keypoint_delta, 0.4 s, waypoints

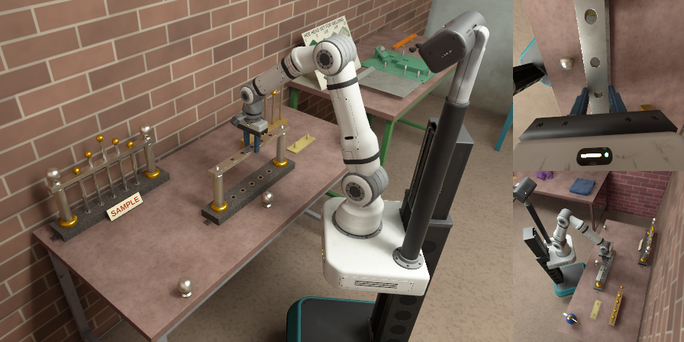R -7 871 1361, 0 100 0, -77 0 63, 35. Base. Camera 1864, 1 58 81, 100 -1 0

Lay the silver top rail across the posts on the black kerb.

R500503500472499523527500478 B500500500
